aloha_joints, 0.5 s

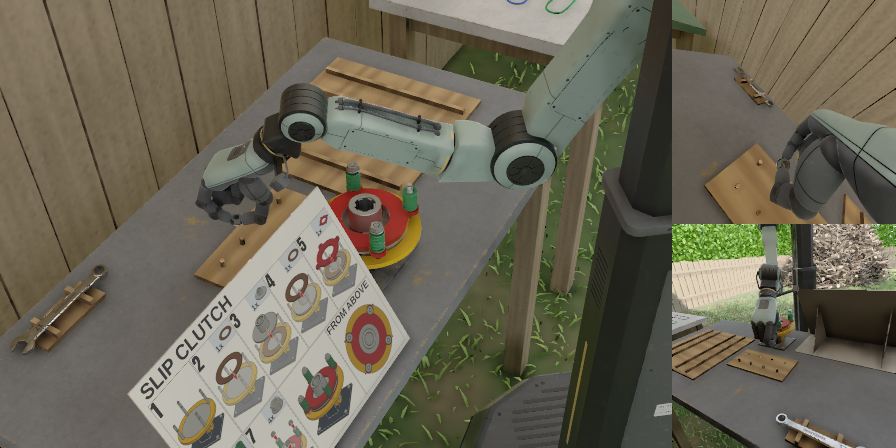R joints -85 23 90 -10 -75 15, 155 650 103, 1 3 -100, 35 94 3, 7, tips 22 37 129, 24 72 131, 8 54 78, -13 50 69. Torso joints 696. Base. Camera -979 540 1149, 72 -3 -69, -11 -99 -6
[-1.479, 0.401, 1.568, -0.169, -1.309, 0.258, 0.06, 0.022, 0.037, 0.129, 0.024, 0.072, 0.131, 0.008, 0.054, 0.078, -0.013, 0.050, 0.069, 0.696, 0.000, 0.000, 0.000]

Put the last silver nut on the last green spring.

[-1.356, 0.196, 2.054, 0.066, -1.583, -0.076, 0.00, 0.022, 0.040, 0.128, 0.025, 0.068, 0.128, 0.008, 0.053, 0.078, -0.013, 0.050, 0.070, 0.696, 0.000, 0.000, 0.000]
